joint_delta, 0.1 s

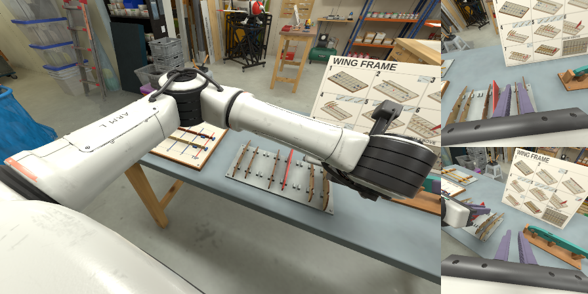R joints 59 78 -40 133 -102 65 27, 480 -242 151, 66 33 -67, 45 -89 1, 20. L joints 92 1 -91 98 -136 97 98, 541 -57 84, 75 6 -66, 8 -100 0, 18. Torso joints 324. Base. Head 28 43. Camera 143 39 403, 64 35 -68, 47 -88 0

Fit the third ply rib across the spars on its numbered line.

R500500500500500499500500 L487445490441486487504500 B500500500 E500500
